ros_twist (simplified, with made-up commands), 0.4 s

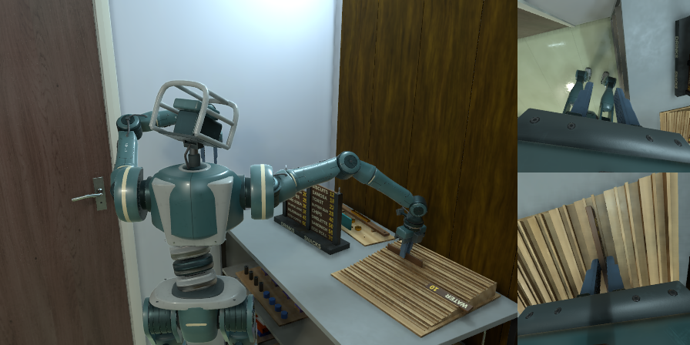R 176 -752 67, 15 9 -98, 49 -87 0, 12. L 416 -11 369, 0 0 -100, 0 -100 0, 36. Base. Camera -1359 -180 918, 95 -2 -32, -2 -100 -1

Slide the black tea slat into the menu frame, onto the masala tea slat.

right_twist: {linear: {x: -0.001, y: 0.000, z: 0.005}, angular: {x: 0.00, y: 0.00, z: 0.00}}
right_gripper: {position: 0.000}
left_twist: {linear: {x: 0.000, y: 0.000, z: 0.000}, angular: {x: 0.00, y: 0.00, z: 0.00}}
left_gripper: {position: 0.036}
cmd_vel: {linear: {x: 0.000, y: 0.000}, angular: {z: 0.000}}
